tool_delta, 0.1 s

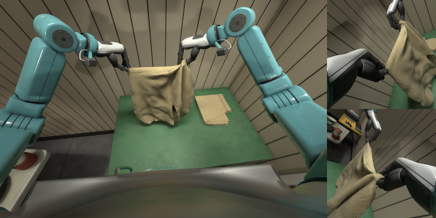R 87 279 445, -20 97 10, -85 -22 48, 0, tips 21 43 123, 23 60 128, 3 49 125. L -165 280 415, 14 98 17, -60 22 -77, 0, tips 24 -46 121, 23 -58 128, 5 -37 120. Base. Head -4 54. Camera 792, 0 81 58, 100 0 0

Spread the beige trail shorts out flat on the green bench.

R493494499502499500500t499526486i495466485m501490494 L492504499499499500500t495481490i495533485 B500500500
